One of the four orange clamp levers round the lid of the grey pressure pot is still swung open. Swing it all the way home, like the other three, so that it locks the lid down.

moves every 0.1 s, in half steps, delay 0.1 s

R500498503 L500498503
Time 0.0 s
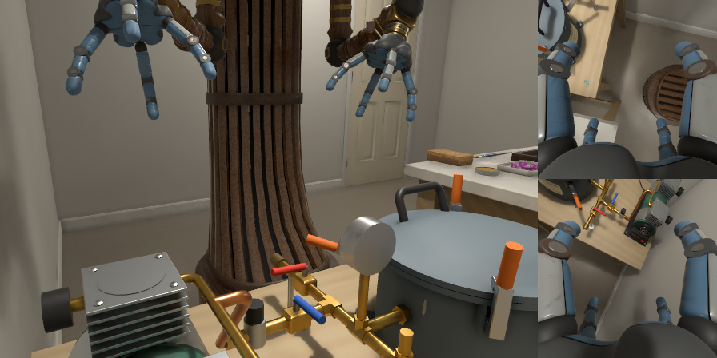C515 R446499412524581447404512474195t500390679i609500679m500609679r391500679e454474545 L565511496463587467407466513195t500610679i610500679m500390679r390500679e565474618

Ri503500499r497500499
Ri513500494r487500494
Ri523500489r477500489
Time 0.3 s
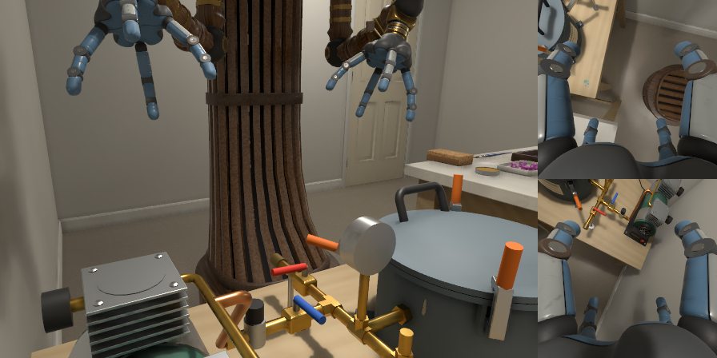C515 R446499412524581447404512474195t500390679i611500678m500609679r389500678e454474545 L564511496463587468407466513195t500610679i610500679m500390679r390500679e565474618

Ri526500486r474500486
Ri521500486r479500486
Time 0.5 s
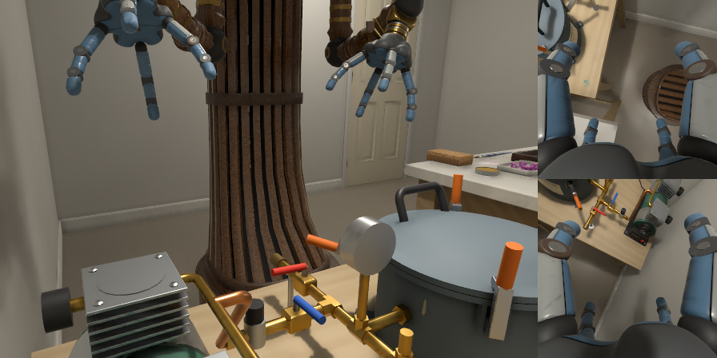C515 R446499412524581447404512474195t500390679i627500671m500609679r373500671e454474545 L564511496463587468407466513195t500610679i610500679m500390679r390500679e565474618

Ri513500490r487500490
Ri505500496r495500496
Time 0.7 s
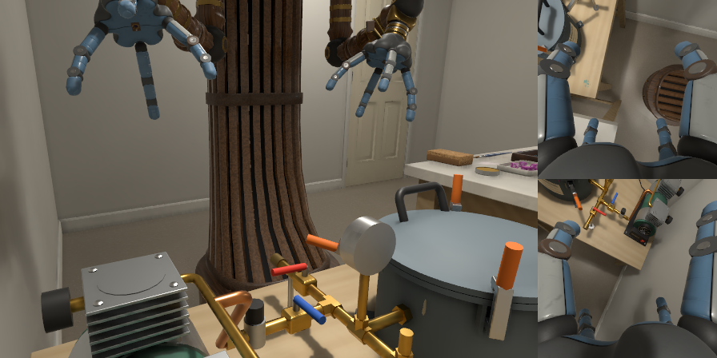C515 R446499412524581447404512474195t500390679i640500663m500609679r360500663e454474545 L564511496463587468407466513195t500610679i610500679m500390679r390500679e565474618

Ri505500496r495500496
Ri504500496r496500496
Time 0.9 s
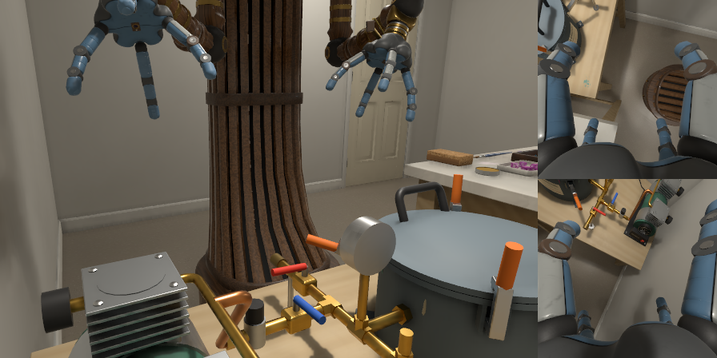C515 R446499412524581447404512474195t500390679i643500660m500609679r357500660e454474545 L564511496463587468407466513195t500610679i610500679m500390679r390500679e565474618

R508500500500496500500t500506500m500494500
R520504498500492503500t500512500i502500498m500489500r498500498
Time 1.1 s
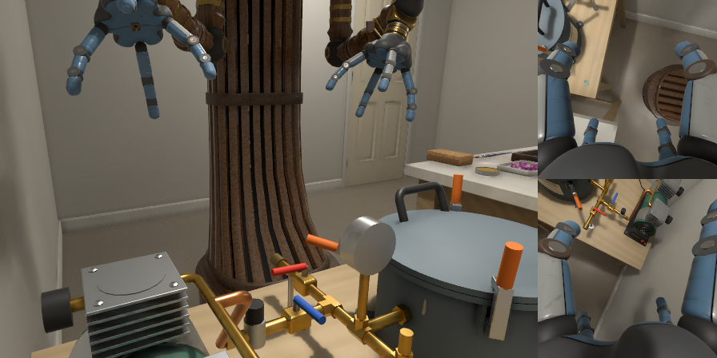C515 R446499412524581447404512474195t500391679i644500660m500609679r356500660e454474545 L564511496463587468407466513195t500610679i610500679m500390679r390500679e565474618

R533512495501488504500t500511500m500489500 L501500501
R546518491501482504500t500509500m500489500
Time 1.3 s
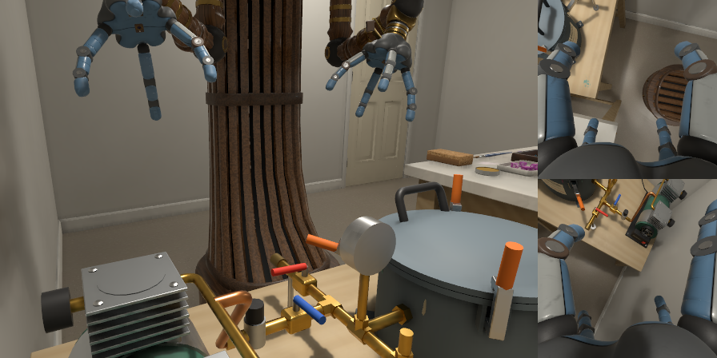C515 R449500412525582448405511470181t500400679i643500661m500600679r357500661e454474545 L564511496463587468407466513195t500610679i610500679m500390679r390500679e565474618

R559524487501480504500t500506500m500489500
R567528485500480506500t500505500m500489500
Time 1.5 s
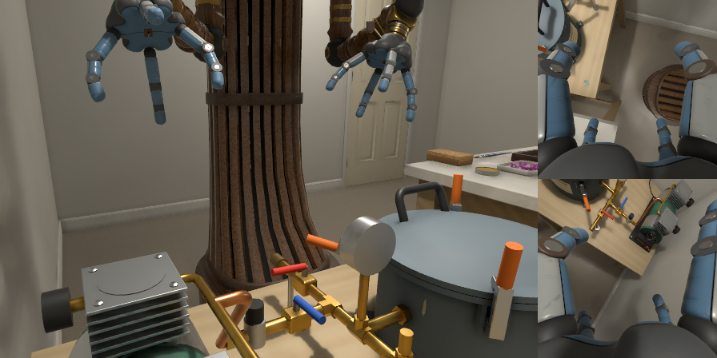C515 R454502410528583451407509463169t500405679i643500660m500594679r357500660e454474544 L565511496463587468407466513195t500610679i610500679m500390679r390500679e565474617

R570534485501480504500t500505500m500489500
R570538485501478504500t500507500m500489500
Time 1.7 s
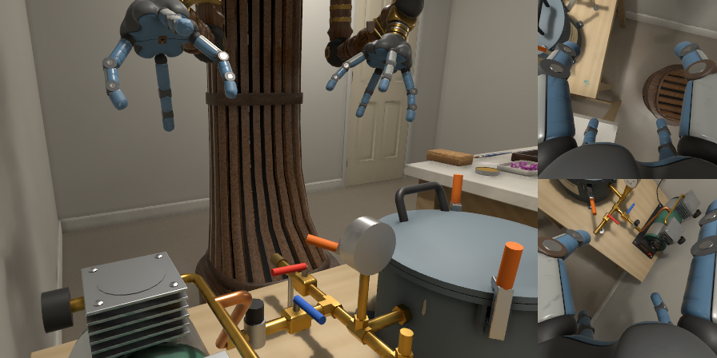C515 R462506408530583453410508456159t500408679i643500660m500587679r357500660e454473542 L565511496463587468407466513195t500610679i610500679m500390679r390500679e565474617

R567542485501478504500t500508500m500489500
R566546486501480504500t500508500m500489500
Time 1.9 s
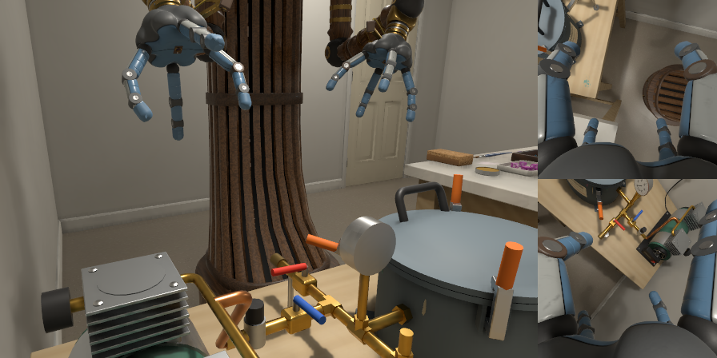C515 R470511406532584457414506449147t500413679i643500660m500580679r357500660e454473539 L565511496463587468407466513195t500610679i610500679m500390679r390500679e565474617

R564548488500480506500t500508500m500489500
R563550486500480506500t500508500m500488500
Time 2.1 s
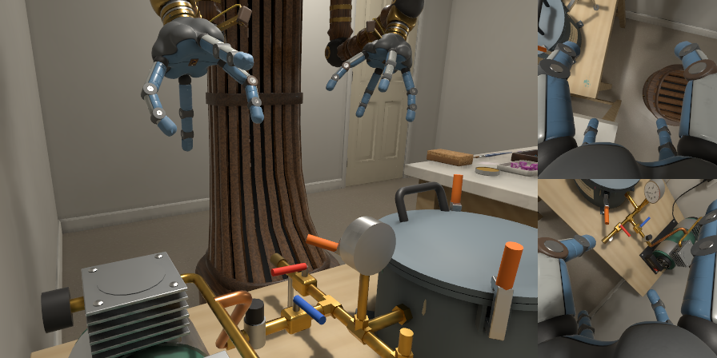C515 R477517405534585460418505443136t500418679i643500660m500573679r357500660e454473537 L565511496463587468407466513195t500610679i610500679m500390679r390500679e565474617

R559554487501480504500t500508500m500488500
R557556489501480504500t500508500m500488500
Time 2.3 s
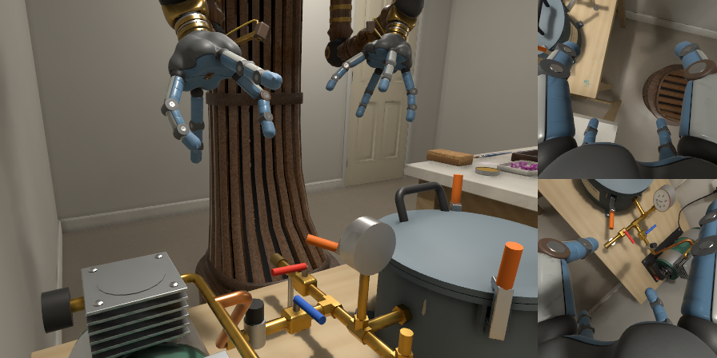C515 R484523403535586463423504436123t500424679i643500660m500566679r357500660e454472534 L565511496463587468407466513195t500610679i610500679m500390679r390500679e565474617

R553560490500480503500t500509500m500488500
R547562490500478503500t500511500m500487500
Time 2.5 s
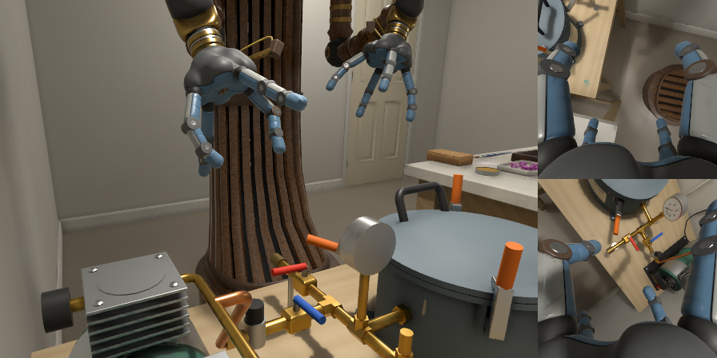C515 R490529402536587466428503430111t500429679i643500660m500559679r357500660e455472530 L565511496463587468407466513195t500610679i610500679m500390679r390500679e565474618

R543564491500478506500t500512500m500487500
R541566492500480506500t500512500m500487500
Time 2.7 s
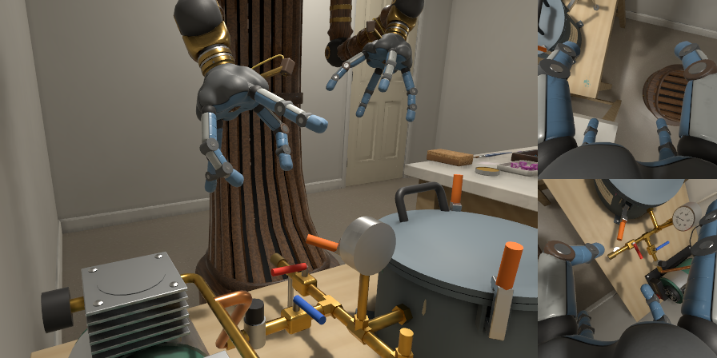C515 R495537400538588470435502424095t500436679i643500660m500551679r357500660e455471526 L565511496463587468407466513195t500610679i610500679m500390679r390500679e565474618

R534564493501480504500t500513500m500487500
R529554493501480504500t500513499m500487499
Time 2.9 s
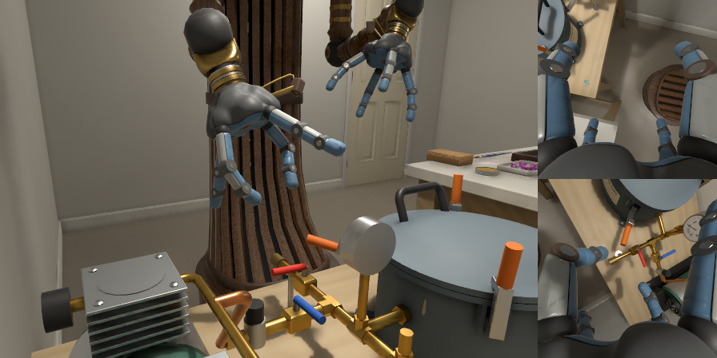C515 R500545399538588473441501420080t500444679i643500660m500543679r357500660e456470522 L565511496463587468407466513195t500610679i610500679m500390679r390500679e565474618

R520540495501482504500t500513499m500486499
R511530501500486503500t500513500m500487500
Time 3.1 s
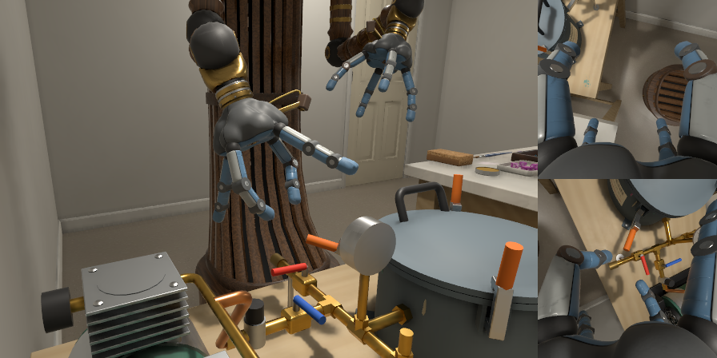C515 R503551398538589477447501415063t500453679i643500660m500535679r357500660e456468517 L565511496463587468407466513195t500610679i610500679m500390679r390500679e565474618

R507516502499492501500t500511500m500488500
Rt500512500m500488500
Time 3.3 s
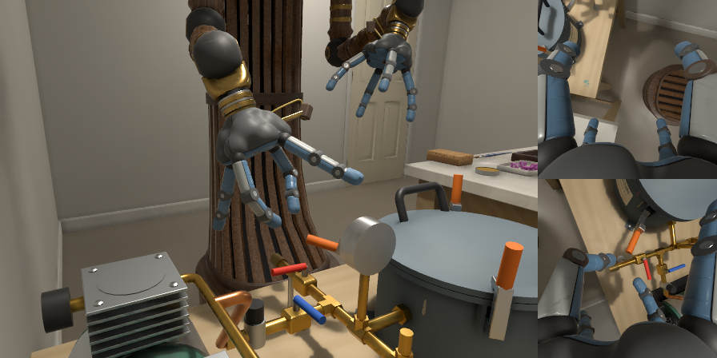C515 R504554398539590479451500413047t500461679i643500660m500527679r357500660e456467514 L565511496463587468407466513195t500610679i610500679m500390679r390500679e565474618

Rt500512500m500494499
Rt500512500m500495499
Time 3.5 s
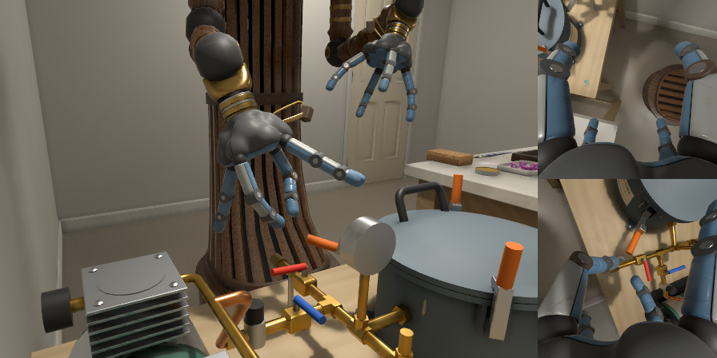C515 R504554398539590478452500413033t500469679i643500660m500521679r357500660e456467513 L565511496463587468407466513195t500610679i610500679m500390679r390500679e565474618

Rt500512500
Rt500501499i502500498m500494498r498500498
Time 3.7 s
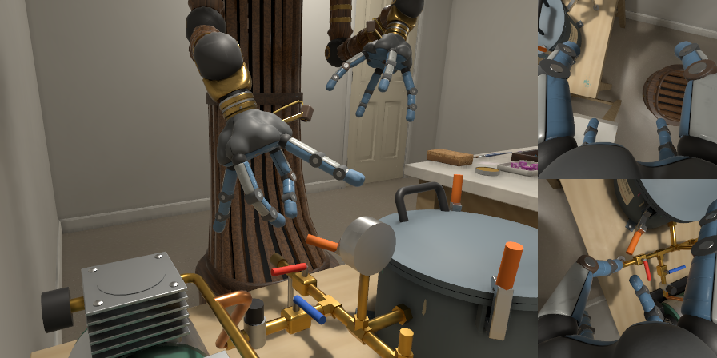C515 R504554398539590478451500413023t500476679i643500660m500519679r357500660e456467513 L565511496463587468407466513195t500610679i610500679m500390679r390500679e565474618

Rt500503497i499500500m500490496r501500500
Rt500501500i503500497m500501500r497500497
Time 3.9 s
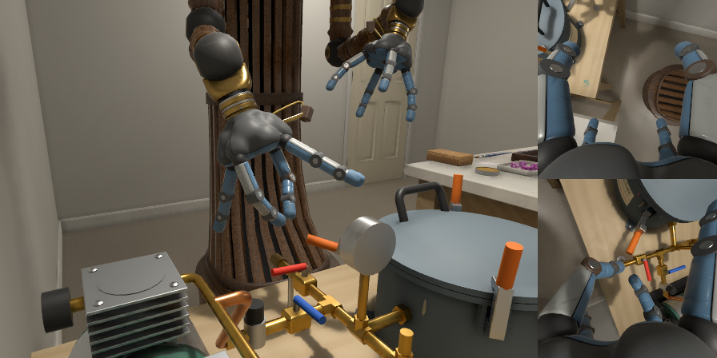C515 R504554398539590478451500413017t500478678i642500661m500515678r358500661e456467513 L565511496463587468407466513195t500610679i610500679m500390679r390500679e565474618

Rt500506499i503500497m500498499r497500497
Rt500508497i501500499m500494496r499500499
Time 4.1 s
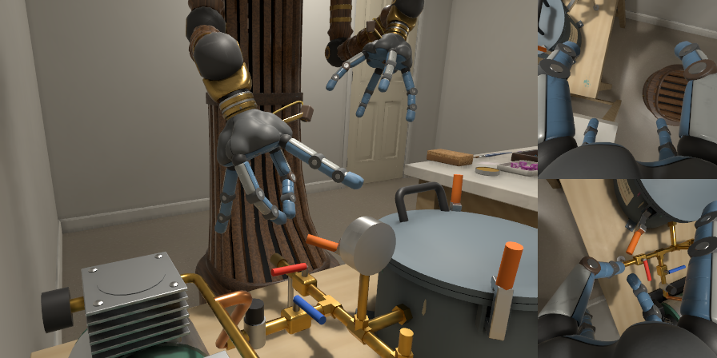C515 R504554398539590478451500413014t500480678i640500663m500514677r360500663e456467513 L565511496463587468407466513195t500610679i610500679m500390679r390500679e565474618

Rt500509496i496500503m500489494r504500503
Rt500497502i506500494m500504503r494500494
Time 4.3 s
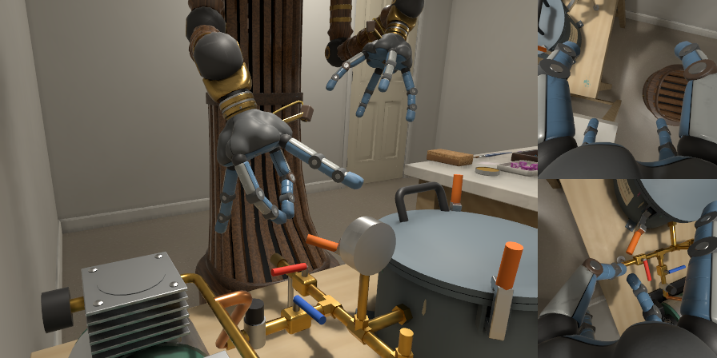C515 R504554398539590478451500413004t500486676i638500664m500509674r362500664e456467513 L565511496463587468407466513195t500610679i610500679m500390679r390500679e565474618

R501500504t500497502i507500494m500504503r493500494
R501512504t500499503i510500491m500504505r490500491
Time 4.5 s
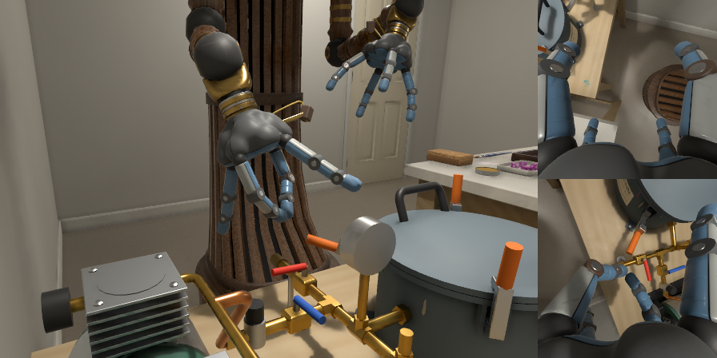C515 R504554398539590478451500413005t500485677i637500665m500510676r363500665e456467513 L565511496463587468407466513195t500610679i610500679m500390679r390500679e565474618

R501526504
R506536503t500503501
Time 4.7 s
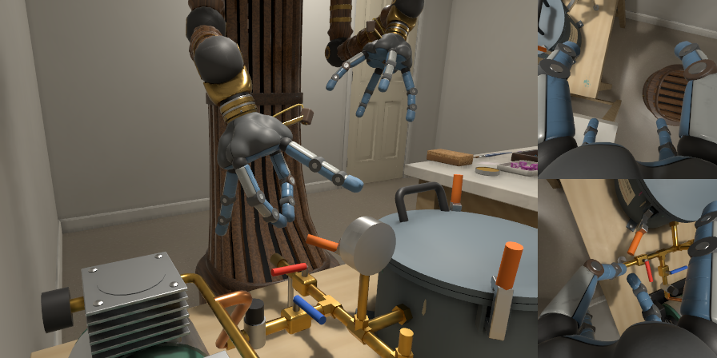C515 R504556399539590479451500413007t500485678i640500663m500512678r360500663e456467513 L565511496463587468407466513195t500610679i610500679m500390679r390500679e565474618

R511542503t500501500m500497499
R521540500t500505497i504500497m500491495r496500497
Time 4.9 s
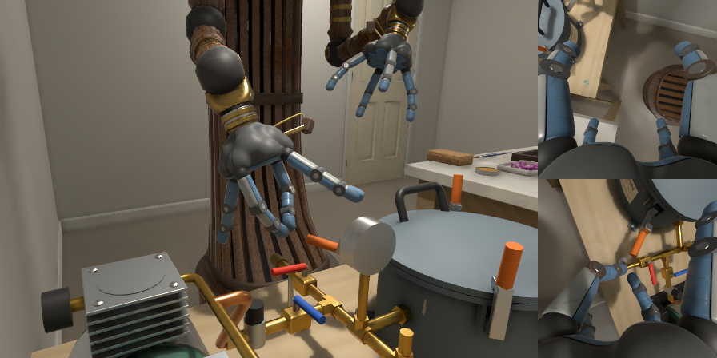C515 R505561399539590479451500413005t500487679i640500663m500512679r360500663e457466512 L565511496463587468407466513195t500610679i610500679m500390679r390500679e565474618

R530532494t500501500i505500496m500501500r495500496
R534520493i505500496r495500496
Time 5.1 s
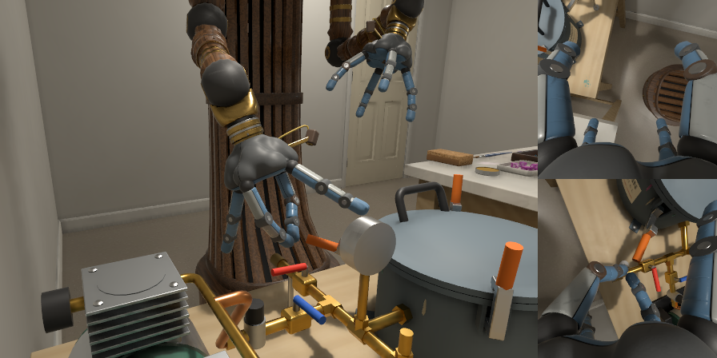C515 R508565398539590479451500413000t500489677i642500662m500507676r358500662e458465509 L565511496463587468407466513195t500610679i610500679m500390679r390500679e565474618

R533510495i503500497r497500497
R531500493m500502501
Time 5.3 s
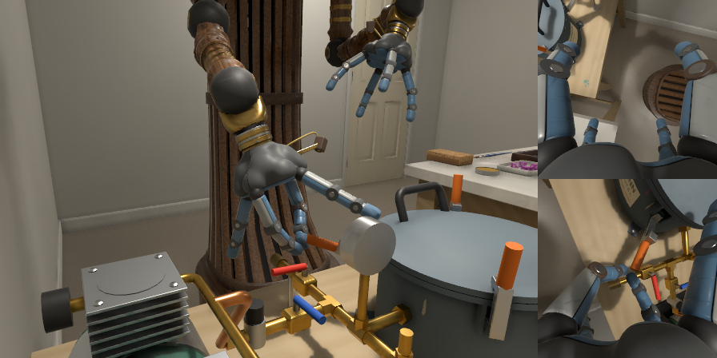C515 R512568397539590479451500413003t500488678i644500659m500511678r356500659e459464506 L565511496463587468407466513195t500610679i610500679m500390679r390500679e565474618

R527494494
R524486494
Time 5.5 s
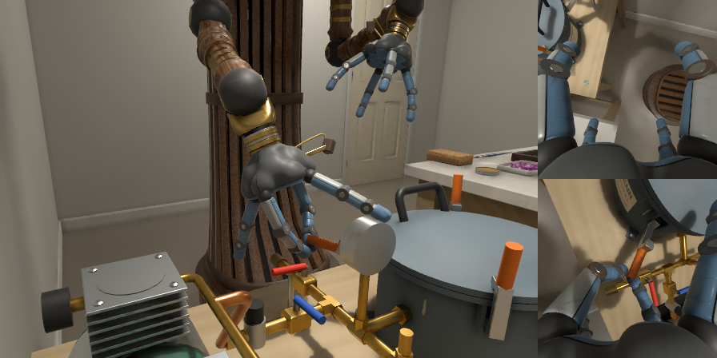C515 R515568396539590479451500413004t500488679i645500658m500512678r355500658e461463504 L565511496463587468407466513195t500610679i610500679m500390679r390500679e565474618

R519478497
R513472499
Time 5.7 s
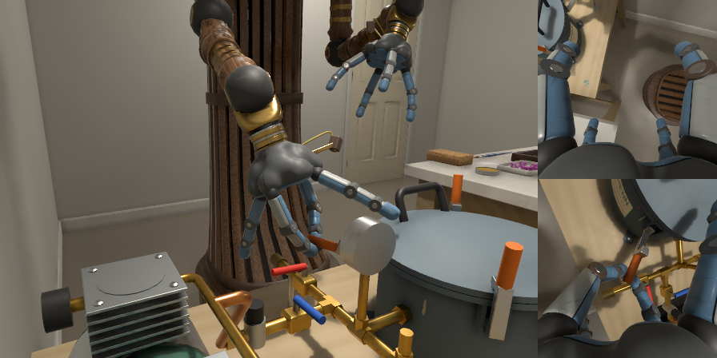C515 R517566395538590479451500413005t500487679i646500658m500512679r354500658e462462503 L565511496463587468407466513195t500610679i610500679m500390679r390500679e565474618

R510464499e496500498
R514458498500500500500t500502500m501499500e494500497
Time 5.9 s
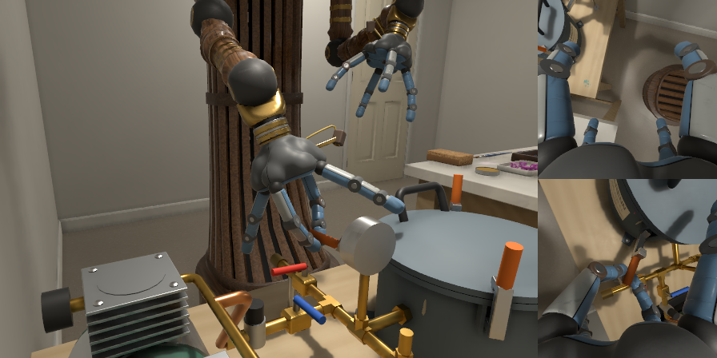C515 R519563395538590479451500413007t500487679i646500658m499513679r354500658e462462503 L565511496463587468407466513195t500610679i610500679m500390679r390500679e565474618

R517454498m501498500
R523452495
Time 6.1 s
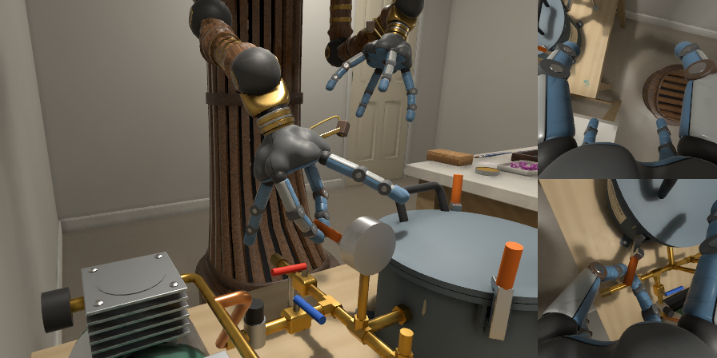C515 R520559395538590478451500413007t500487680i646500658m500513680r354500658e461463504 L565511496463587468407466513195t500610679i610500679m500390679r390500679e565473618

R529454493m501497499
R532460490t500503498
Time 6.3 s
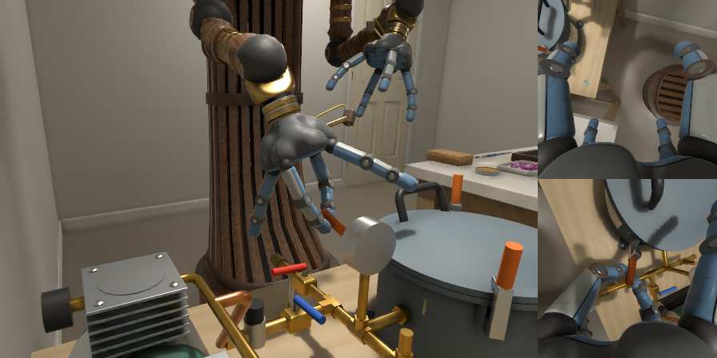C515 R523554394538590478451500413007t500487680i646500658m500513680r354500658e461463504 L565511496463587468407466513195t500610679i610500679m500390679r390500679e565474618

R533464492m501496498
R533470492
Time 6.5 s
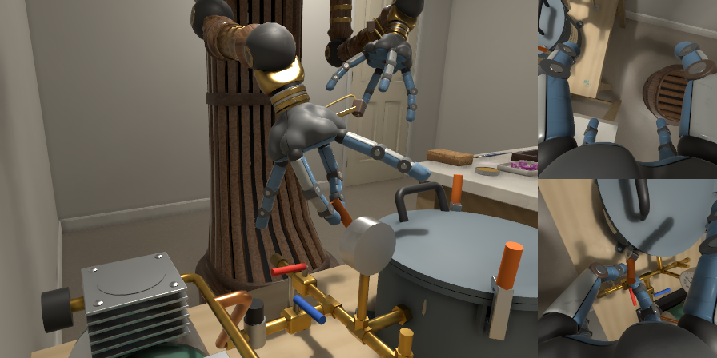C515 R526550393538590479451500413006t500487680i646500658m500513680r354500658e462462503 L565511496463587468407466513195t500610679i610500679m500390679r390500679e565474618

R530476492
R526482493t500503498m501496497
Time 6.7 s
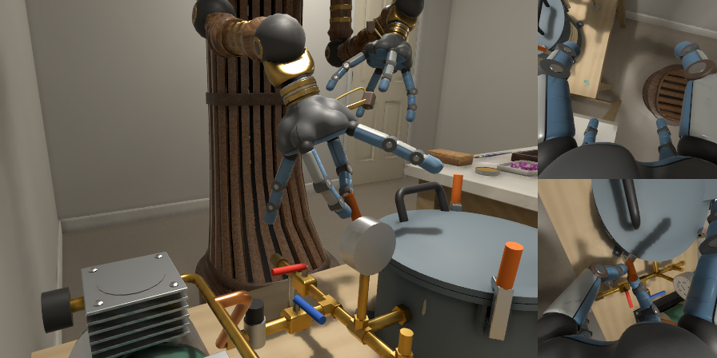C515 R530547392538590479451500413006t500487679i646500658m500513680r354500658e464462502 L565511496463587468407466513195t500610679i610500679m500390679r390500679e565474618

R522486494t500504498
R513490499
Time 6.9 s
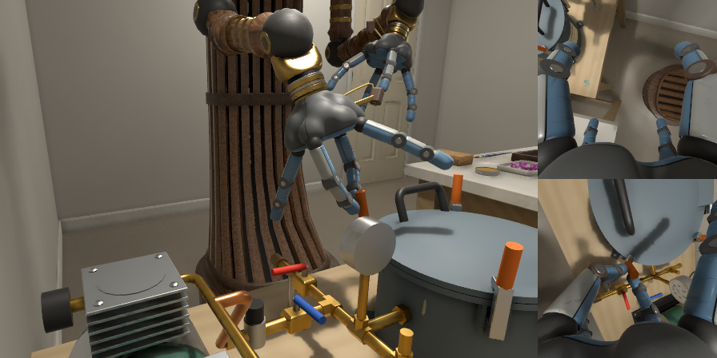C515 R533546391538590479451500413002t500488679i646500658m501510678r354500658e465461500 L565511496463587468407466513195t500610679i610500679m500390679r390500679e565474618

R504496502t500501500m500501501
hold
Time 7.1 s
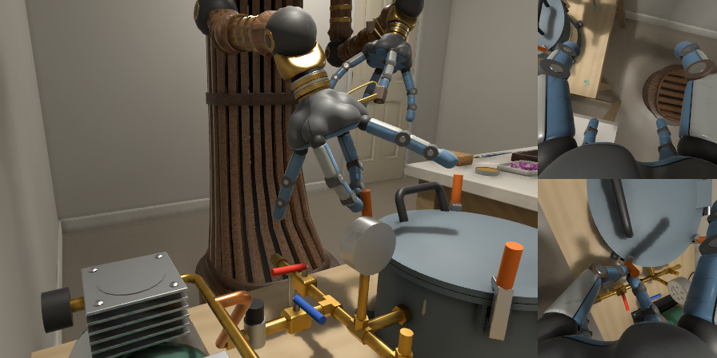C515 R533545391538590479451500413001t500490678i646500658m500510678r354500658e465460500 L565511496463587468407466513195t500610679i610500679m500390679r390500679e565474618

R501496501m500501501
R499494501t500497499m500504500
R485488508t500490499m500511500
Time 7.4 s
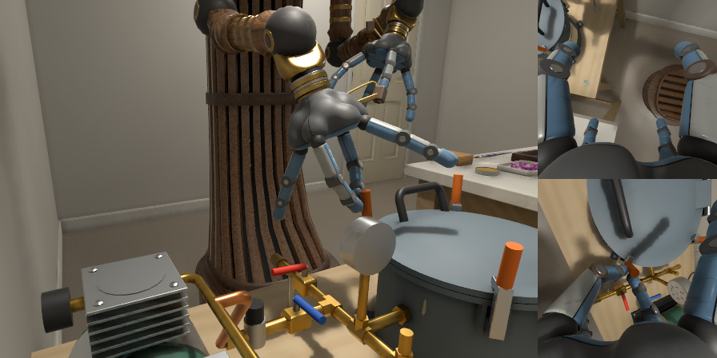C515 R533545391538590479451500413002t500489679i646500658m500511679r354500658e465460500 L564511496463587468407466513195t500610679i610500679m500390679r390500679e565474618

R468478515t500484499m500516500
R453464529t500481500m500518501
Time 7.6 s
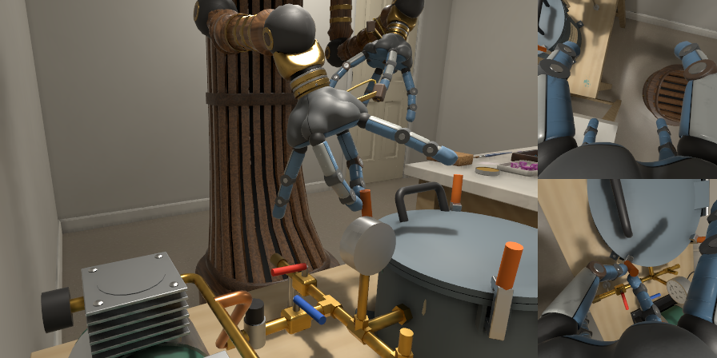C515 R532544391538590478451500413010t500485678i646500658m500515678r354500658e465461501 L565511496463587468407466513195t500610679i610500679m500390679r390500679e565474618

R444448537t500483501m500518501
R444434545t500484501m500518500
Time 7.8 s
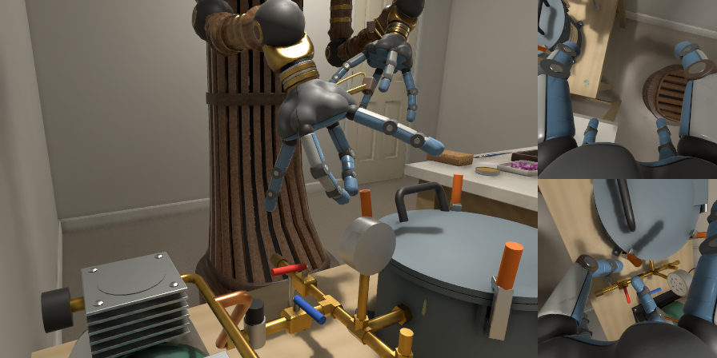C515 R527540394538590478451500413033t500473678i646500658m500526678r354500658e462464506 L565512496463587468407465513195t500610679i610500679m500390679r390500679e565474618

R448426550t500484501m500518500
R458428549t500488500m500514500
